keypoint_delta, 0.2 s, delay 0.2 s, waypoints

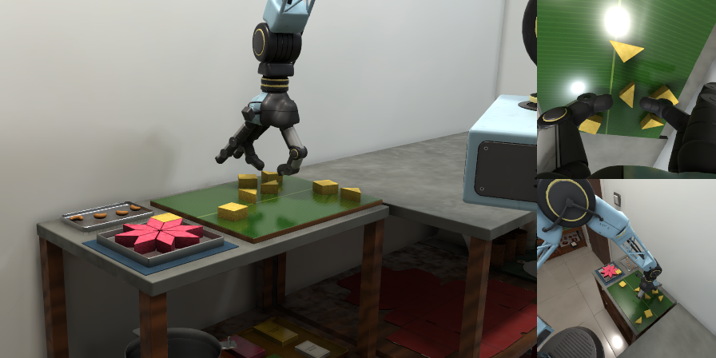R 11 329 1384, -3 100 2, -78 -3 62, 41, tips 0 -33 158, 30 123 159, 0 31 160, -30 124 157. Camera 1174, 1 24 97, 100 -2 0

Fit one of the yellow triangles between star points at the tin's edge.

R507507508504501499497500504t500500500i500503498m500500501r500499501
